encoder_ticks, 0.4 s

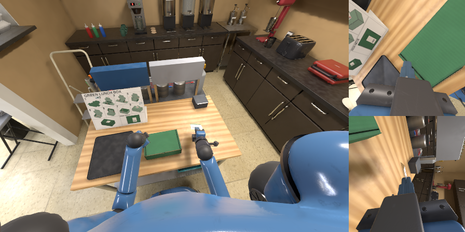R joints -5 -26 129 -21 -44 -67, 467 -238 170, 87 -17 -47, 46 -8 88, 0. L joints -18 -4 122 -7 -89 -42, 484 112 138, 49 -3 -87, -75 -53 -40, 0. Torso joints 738. Base. Camera 103 -14 836, 60 -12 -79, -19 -98 0
1993,1757,3511,1810,1550,1280,0,1843,2003,3433,1970,1032,1567,0,738,0,0,2048

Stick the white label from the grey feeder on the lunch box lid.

1704,1719,3497,1523,1507,1597,4,1864,2067,3380,2083,978,1594,0,738,0,0,2048
